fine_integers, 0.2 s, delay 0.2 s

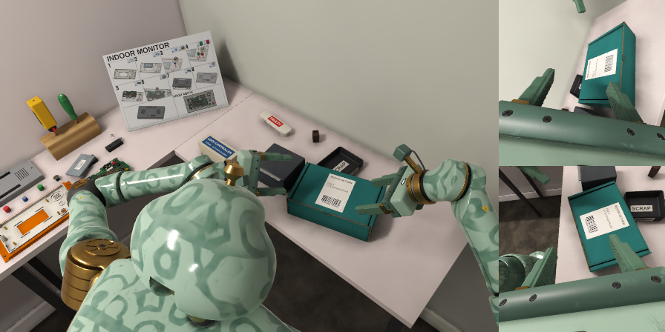R 556 -102 190, 8 72 -69, 100 -9 2, 80. L 531 108 192, 62 -72 -33, -49 -3 -87, 80. Base. Camera 2 -180 891, 55 40 -74, 49 -86 -11
55602,-10164,18990,-18329,-16867,-7992,8006,53083,10763,19189,-12828,20575,-17046,8006,0,0,0

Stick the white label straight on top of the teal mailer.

55233,-11292,19832,-18280,-16871,-7936,8006,53127,10797,19157,-12833,20569,-17041,8006,0,1,5
